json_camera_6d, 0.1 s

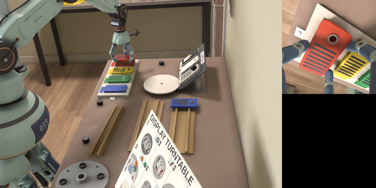R -89 -187 1732, 9 84 53, -12 54 -83, 72, tips 0 -47 147, 37 22 146, -37 21 147. Base. Camera 803, -10 -84 -53
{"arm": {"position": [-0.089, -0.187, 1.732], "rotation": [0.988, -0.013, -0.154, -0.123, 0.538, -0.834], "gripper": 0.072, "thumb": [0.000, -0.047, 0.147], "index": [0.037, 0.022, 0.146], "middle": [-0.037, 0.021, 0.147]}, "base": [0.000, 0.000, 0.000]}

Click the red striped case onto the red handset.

{"arm": {"position": [-0.088, -0.179, 1.736], "rotation": [0.988, -0.008, -0.151, -0.123, 0.542, -0.832], "gripper": 0.057, "thumb": [0.000, -0.040, 0.146], "index": [0.035, 0.018, 0.146], "middle": [-0.036, 0.017, 0.146]}, "base": [0.000, 0.000, 0.000]}
